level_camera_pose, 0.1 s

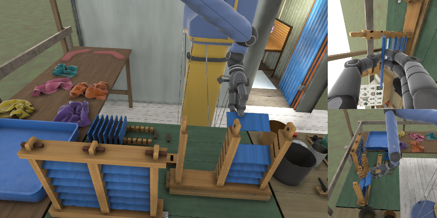R 327 479 643, -2 58 -81, 4 81 58, 2, tips 0 -11 175, 15 13 177, -15 13 177. Base. Camera 1613, 2 59 81, 100 -4 0
R582620411498558419504581558002t500500500i500500500m500500500 B500500500

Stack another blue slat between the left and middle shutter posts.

R583621407501557418502582557000t500518491i500484493m500485494
